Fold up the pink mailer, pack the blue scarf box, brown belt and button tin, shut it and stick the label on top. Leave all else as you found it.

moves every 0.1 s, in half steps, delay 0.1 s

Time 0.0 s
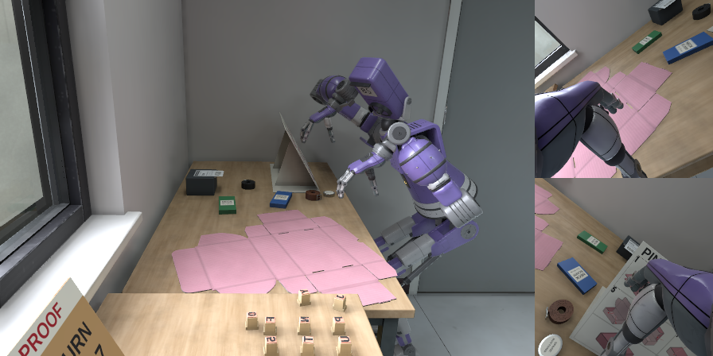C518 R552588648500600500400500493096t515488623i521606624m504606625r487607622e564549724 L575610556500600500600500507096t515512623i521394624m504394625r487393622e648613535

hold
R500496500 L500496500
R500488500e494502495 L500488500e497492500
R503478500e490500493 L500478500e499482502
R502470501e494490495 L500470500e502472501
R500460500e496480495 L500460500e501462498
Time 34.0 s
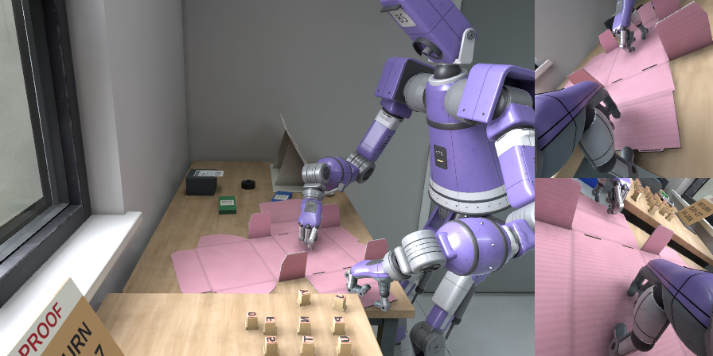C518 R537642525500600500475500403029t515516607i516577607m506544574r490540566e585604607 L560640456492599509570513430031t515486608i516423607m506456574r490460566e649590452

Ri500501501 L493472515515500505500t502496497
Rt502500500 L492468519515500505500t503495497
L491464523513498505500
Rt502499500 L489464524511498504500t502498499
L489462524513500505500t500502501
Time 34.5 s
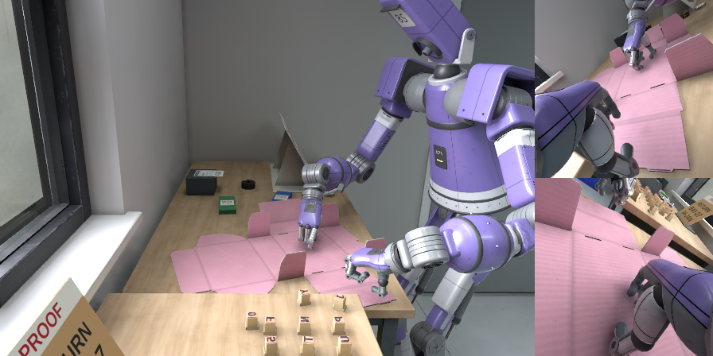C518 R537642525500600500475500403028t516518606i516577607m506544574r490540566e585604607 L559632461487597521570524433026t517481606i516423607m506456574r490460566e649590453

Ri499502501 L488466530511500504500t499503501
Rt502498500 L486468538509500504500
L483476545
L479484553500500500500
Ri499502502 L476496558493500496500
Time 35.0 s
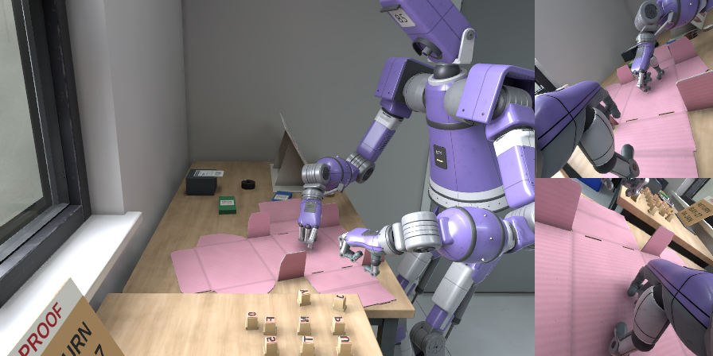C518 R537642525500600500475500403028t516517606i516577607m506544574r490540566e585604607 L555624471485595528569531435029t516484607i516423607m506456574r490460566e648591454

L476506560487500495500
Rt502498500i499503502 L487506536485500495500
L504494493487500495500
Rt502497501 L513478464489500496500
L514464460491500496500
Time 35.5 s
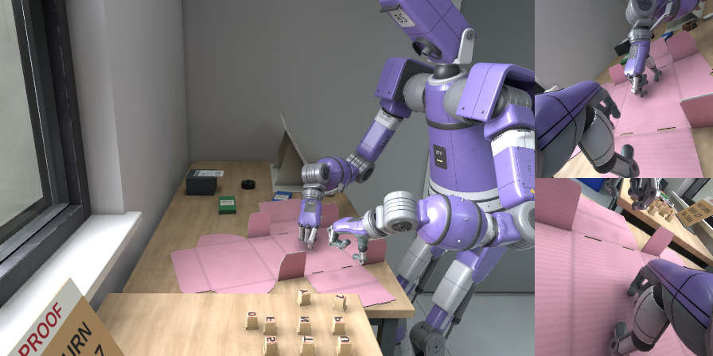C518 R537642525500600500475500403028t516517607i516577607m506544574r490540566e585604607 L552623477489598517570520432029t516484607i516423607m506456574r490460566e645590453

R501490504 L509450473493500496500
R501454506 L502438490493500496500
R493422515t500500499i500501500 L494434511493500496500
R487416534t499502500i500498499 L487444536493500496500
R482424549 L486462538495500497500
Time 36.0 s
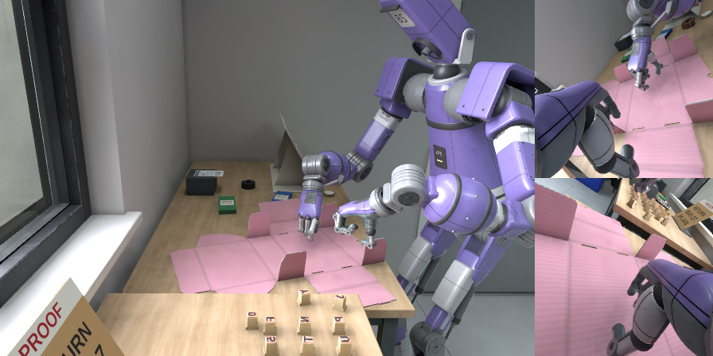C518 R536629529500600500475500403031t517515607i516579609m506544574r490540566e581602609 L553607476492599509571512430029t516484607i516423607m506456574r490460566e641584448

R478428557t499501500 L492482521
R478432557i500499499
R478430559e478478530 L500502500
R483448543
R492474521
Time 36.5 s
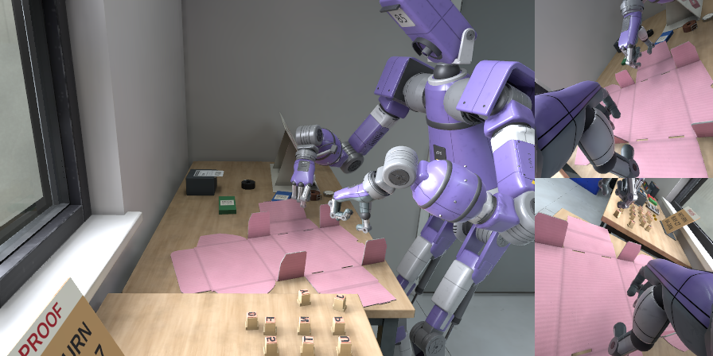C518 R531612542500600500475500403029t516516607i516577607m506544574r490540566e575596618 L552605479493599508571510430029t516484607i516423607m506456574r490460566e639584448

hold
R500500500
hold
R502510492 L494512519498498500500
R508526479 L486534550496492497500
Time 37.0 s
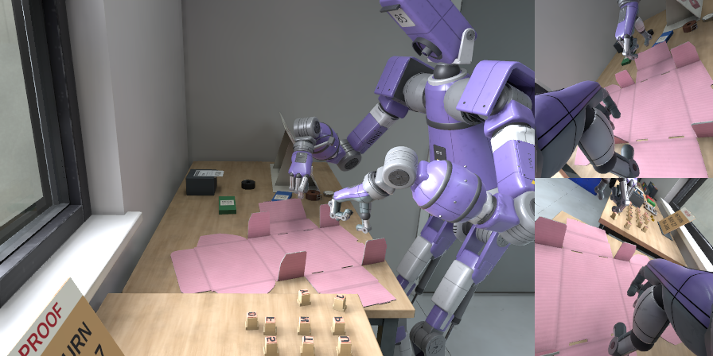C518 R530611543500600500475500403029t516516607i516577607m506544574r490540566e575596618 L551606480493600507571510431029t516484607i516423607m506456574r490460566e638585449

R512536470 L479550571495486493500
R511536467 L478554579493486493500
R511538467 L476554579493486494500e471540553
R512542470 L477556575495486495500
R511554476 L484566560497488495500
